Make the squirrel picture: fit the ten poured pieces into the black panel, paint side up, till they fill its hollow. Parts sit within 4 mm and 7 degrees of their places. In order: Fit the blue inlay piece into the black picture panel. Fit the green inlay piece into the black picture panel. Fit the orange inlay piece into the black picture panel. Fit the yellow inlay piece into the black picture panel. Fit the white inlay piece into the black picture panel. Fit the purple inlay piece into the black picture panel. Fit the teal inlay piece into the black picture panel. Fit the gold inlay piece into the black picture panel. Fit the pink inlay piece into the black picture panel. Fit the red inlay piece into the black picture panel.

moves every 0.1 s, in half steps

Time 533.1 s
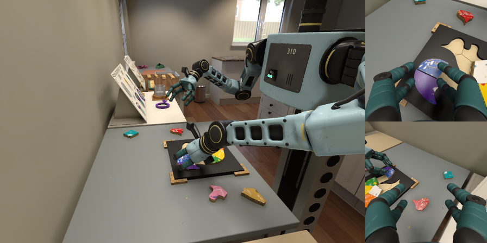C524 R494564462447557437423500564079t519452631i519548631m481548631r481452631e588568517 L502594384456573552577500564043t519529631i519470631m481470631r481529631e571520303

L503502499
Lr500490499
hold
hold
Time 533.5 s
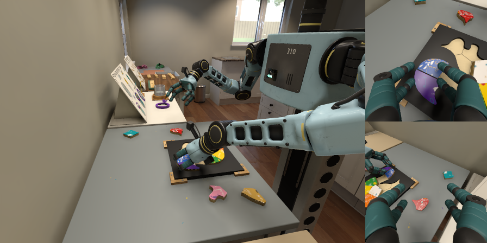C524 R494564462447557437423500564079t519452631i519548631m481548631r481452631e588568517 L502594384456573552577500564043t519529631i519470631m481470631r481530631e571520303

hold
L504500500t500504500i500497500m500509499r500493499
Lt500506500i500494500m500505499r500497499
Lm500504499r500498499
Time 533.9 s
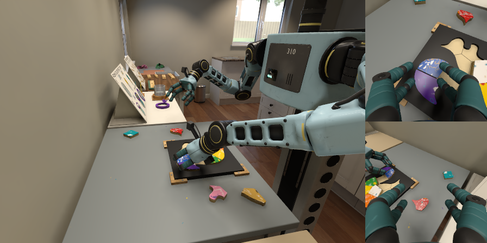C524 R494564462447557437423500564079t519452631i519548631m481548631r481452631e588568517 L502594384456573552577500564051t519534631i519467631m481470631r481531631e571520303

Lt500503500m500503500r500499499
L502500501m500502500r500499499
Lm500501500r500499499
Lm500500499r500500499
L502500501500500500500m500499500r500501500
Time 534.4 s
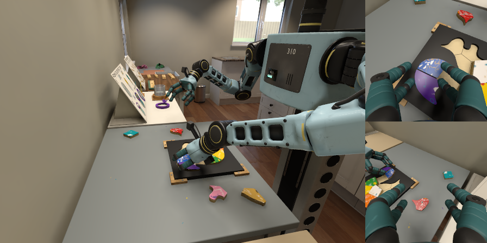C524 R494564462447557437423500564079t519452631i519548631m481548631r481452631e588568517 L502594384456573552577500564055t519535631i519465631m481469631r481532630e571520303

Lm500498500r500501500
Lm500497500r500502500
Lm500496500r500503500
Lm500496501r500503501
Lm500496501
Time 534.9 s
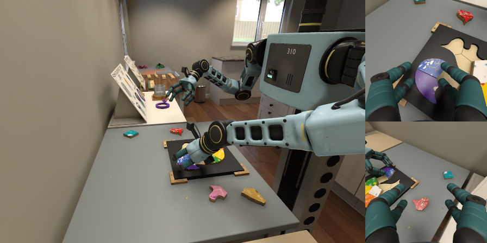C524 R494564462447557437423500564079t519452631i519548631m481548631r481452631e588568517 L502594384456573552577500564055t519535631i519465631m481467631r481535631e571520303

hold
Lm500496500
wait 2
L503496499t500501500i500499500m500496500r500501500
L503478499t500513500i500487500m500484500r500512500
L502456501
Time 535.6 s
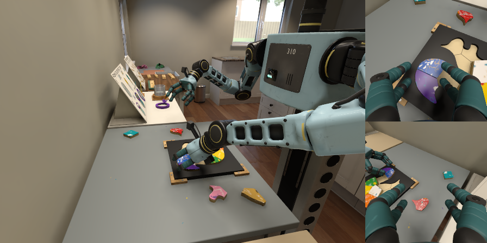C524 R494564462447557437423500564079t519452631i519548631m481548631r481452631e588568517 L502593384456573552577500564061t519539631i519462631m481459631r481539632e571520303

L502430501t500509500m500492500
L503414495500498500500i500496500
L512408470503494502500m500501500
L522412441506486506500
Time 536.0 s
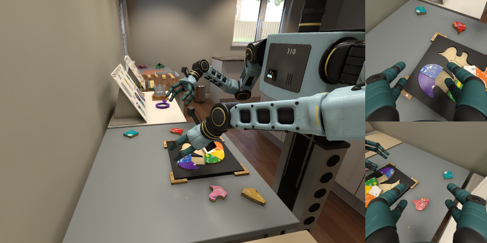C524 R494564462447557437423500564079t519452631i519548631m481548631r481452631e588568517 L503580383455573552576500565080t519548631i519452631m481451631r481548631e575514300

L532432408510480510500
L538452386512474511500
L542466374514470512500
L543474373511470513500
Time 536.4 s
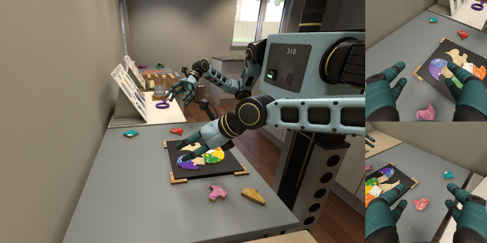C524 R494564462447557437423500564079t519452631i519548631m481548631r481452631e588568517 L508570365444566549566500575080t519548631i519452631m481451631r481548631e597514292

L540478382511472513500
L535480395509476512500
L529482417506480510500
L522484437505484507500
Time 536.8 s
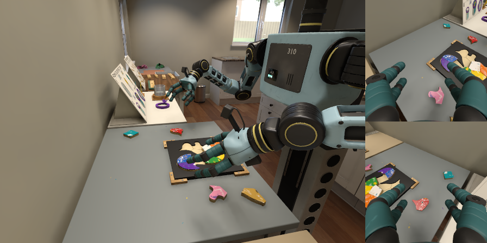C524 R494564462447557437423500564079t519452631i519548631m481548631r481452631e588568517 L514566346432559544554500584080t519548631i519452631m481451631r481548631e619515292

L515490462e542506511
Le520506505
L503498495
hold
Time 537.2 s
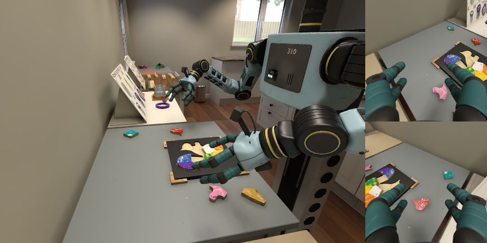C524 R494564462447557437423500564079t519452631i519548631m481548631r481452631e588568517 L516565341429557542550499586080t519548631i519452631m481451631r481548631e625516293

hold
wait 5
R501500503
R492504498498500499500
R475510491495500497500
